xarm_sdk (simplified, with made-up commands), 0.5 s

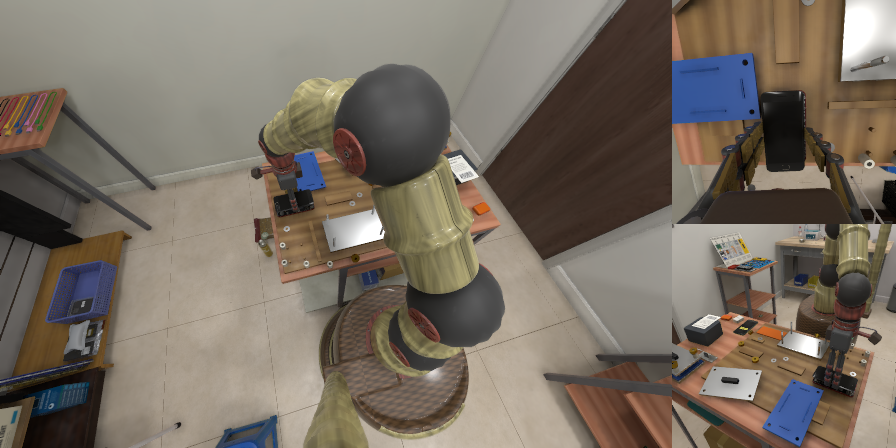R 535 225 66, 7 0 -100, -100 -6 -7, 65. Camera 40 180 761, 46 -10 -88, -21 -98 0
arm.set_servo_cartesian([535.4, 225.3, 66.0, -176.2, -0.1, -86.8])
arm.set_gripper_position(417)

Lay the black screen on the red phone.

arm.set_servo_cartesian([491.6, 223.8, 63.0, -180.0, -0.6, -86.8])
arm.set_gripper_position(380)
